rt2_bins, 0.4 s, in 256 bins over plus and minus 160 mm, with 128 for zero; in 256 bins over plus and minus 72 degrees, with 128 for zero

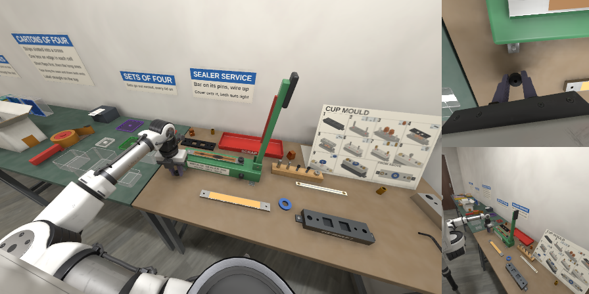R 589 328 837, 2 -2 -100, 19 -98 3, 25. Base. Camera 251 25 1339, 73 22 -65, 29 -96 0

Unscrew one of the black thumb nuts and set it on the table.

0 126 128 111 127 128 123 255 128 128 128
